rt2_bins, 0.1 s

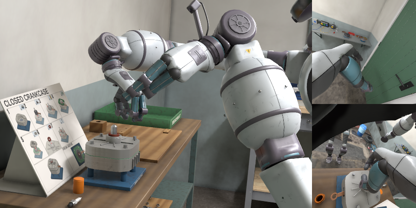R 690 48 1046, 0 0 -100, -85 53 0, 9, tips 24 37 134, 26 79 136, 9 55 93. L 532 589 1232, 79 5 -61, 9 -100 4, 68, tips 21 2 153, 21 -118 155, 9 -54 93. Base. Camera 272 1553 1380, 21 -96 -17, -97 -23 7

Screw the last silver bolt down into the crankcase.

0 128 127 128 128 128 144 235 128 128 128 128 128 128 128 128 128 128 128 128 128 128 128 110 128 128 128 128 128 128 128 128 128 128 128 128
